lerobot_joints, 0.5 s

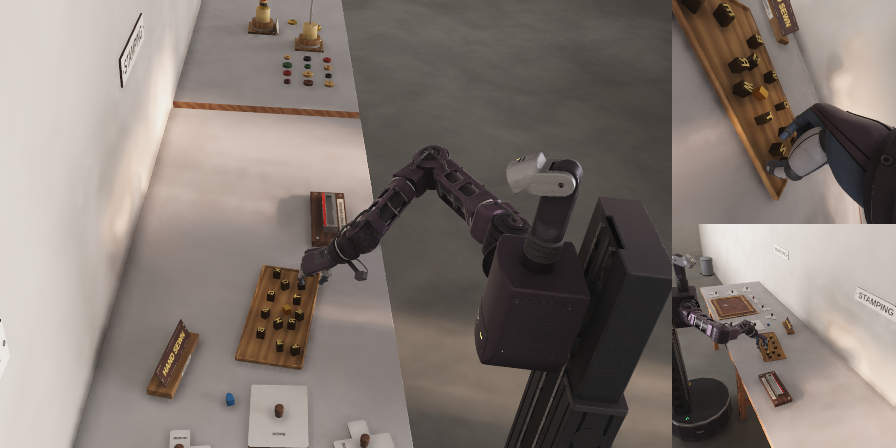R joints 93 66 -114 124 35 -63 57, 479 -260 828, 9 -32 -94, 97 24 2, 21, tips 12 16 105, 13 62 105, 5 37 62, -8 34 56, -18 33 50. Torso joints 576. Base. Camera 427 1104 1983, 1 -81 -58, -99 -7 9
{"j1.pos": 93.3, "j2.pos": 65.9, "j3.pos": -113.8, "j4.pos": 123.6, "j5.pos": 34.7, "j6.pos": -62.7, "j7.pos": 57.0, "grip.pos": 26, "thumb_x.pos": 12.4, "thumb_y.pos": 16.2, "thumb_z.pos": 104.5, "index_x.pos": 13.0, "index_y.pos": 62.5, "index_z.pos": 105.3, "middle_x.pos": 5.3, "middle_y.pos": 36.6, "middle_z.pos": 62.3, "ring_x.pos": -8.4, "ring_y.pos": 33.7, "ring_z.pos": 55.8, "little_x.pos": -17.6, "little_y.pos": 33.0, "little_z.pos": 49.9, "t1.pos": 576.4, "forward.pos": 0.0, "left.pos": 0.0, "turn_left.pos": 0.0}

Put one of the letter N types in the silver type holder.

{"j1.pos": 93.6, "j2.pos": 65.2, "j3.pos": -113.1, "j4.pos": 117.3, "j5.pos": 37.1, "j6.pos": -59.6, "j7.pos": 53.3, "grip.pos": 13, "thumb_x.pos": 12.5, "thumb_y.pos": 20.1, "thumb_z.pos": 104.6, "index_x.pos": 12.2, "index_y.pos": 58.9, "index_z.pos": 105.4, "middle_x.pos": 5.4, "middle_y.pos": 36.6, "middle_z.pos": 62.0, "ring_x.pos": -8.4, "ring_y.pos": 33.7, "ring_z.pos": 55.7, "little_x.pos": -17.8, "little_y.pos": 32.9, "little_z.pos": 50.4, "t1.pos": 576.4, "forward.pos": 0.0, "left.pos": 0.1, "turn_left.pos": 0.0}
